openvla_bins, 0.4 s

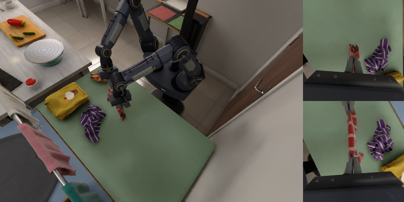R -253 -94 924, 4 79 62, -89 31 -33, 3. L -179 38 850, -12 57 81, -89 31 -35, 4. Base. Camera 1747, 7 -51 -86

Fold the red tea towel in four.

89 120 136 129 101 88 0 116 106 147 130 101 89 3 128 128 128
